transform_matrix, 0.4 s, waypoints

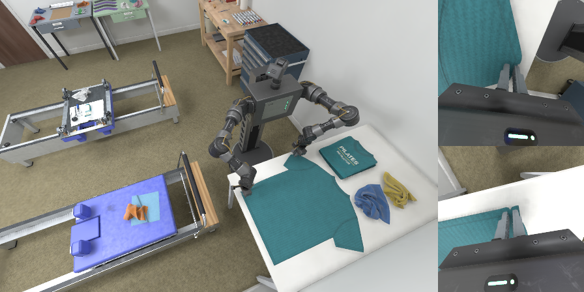R 531 -405 815, 0 0 -100, -100 -2 0, 9. L 390 104 814, 0 0 -100, -100 -2 0, 9. Base. Camera 882 -690 2081, -52 17 -84, 34 94 -2
right matrix: 0.024 -1.000 0.003 0.531 -1.000 -0.024 0.003 -0.405 -0.003 -0.003 -1.000 0.815; gripper: 0.009
left matrix: 0.016 -1.000 0.001 0.390 -1.000 -0.016 0.000 0.104 0.000 -0.001 -1.000 0.814; gripper: 0.009
base: 0.000 0.000 0.000

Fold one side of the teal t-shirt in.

right matrix: 0.024 -1.000 0.002 0.537 -1.000 -0.024 0.003 -0.405 -0.003 -0.002 -1.000 0.811; gripper: 0.006
left matrix: 0.016 -1.000 0.001 0.396 -1.000 -0.016 0.000 0.104 0.000 -0.001 -1.000 0.812; gripper: 0.000
